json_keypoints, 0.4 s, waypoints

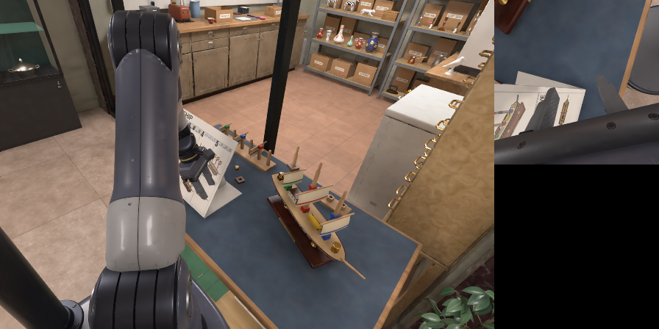R 397 297 915, 21 -34 -92, -86 -50 -1, 54. Base. Camera 20 -192 1506, 59 52 -62, 70 -71 8
{"arm": {"points": [372.4, 338.0, 1025.1, 429.2, 315.2, 915.5, 365.5, 278.1, 915.1]}, "base": [0.0, 0.0, 0.000]}

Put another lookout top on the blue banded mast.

{"arm": {"points": [336.0, 447.5, 925.7, 382.6, 407.4, 816.2, 310.6, 391.5, 816.2]}}
